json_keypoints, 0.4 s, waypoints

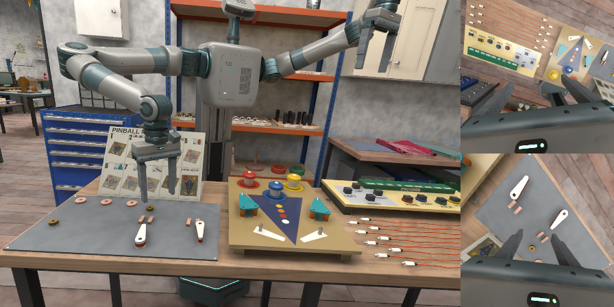R 486 -463 110, 0 1 -100, 21 -98 -1, 76. L 631 229 533, 0 0 -100, 0 -100 0, 128. Base. Camera 1130 -598 452, -82 48 -30, 48 87 7
{"right": {"points": [486.1, -463.7, 229.7, 476.5, -415.7, 110.0, 496.4, -509.8, 109.3]}, "left": {"points": [631.3, 229.0, 653.3, 631.1, 155.1, 533.2, 631.0, 303.1, 533.4]}, "base": [0.0, 0.0, 0.000]}

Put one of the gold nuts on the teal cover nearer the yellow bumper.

{"right": {"points": [417.9, -621.7, 230.0, 389.4, -583.3, 109.9, 447.3, -660.0, 110.1]}, "left": {"points": [631.6, 228.9, 653.2, 631.3, 155.0, 533.1, 631.2, 303.0, 533.3]}, "base": [0.1, 0.1, 0.000]}
